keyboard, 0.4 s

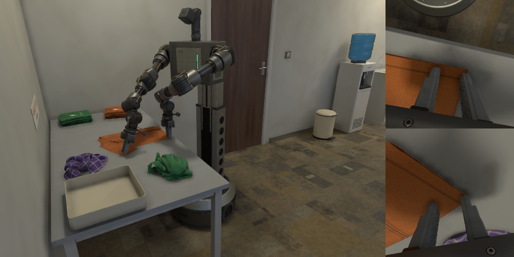R -415 656 1361, -33 93 -18, 46 -1 -89, 30. L -174 658 1590, 0 100 0, 45 0 -89, 27. Base. Camera 1454, -1 36 93, 100 2 0

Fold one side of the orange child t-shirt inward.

R> a2 f4 s1 L> f5
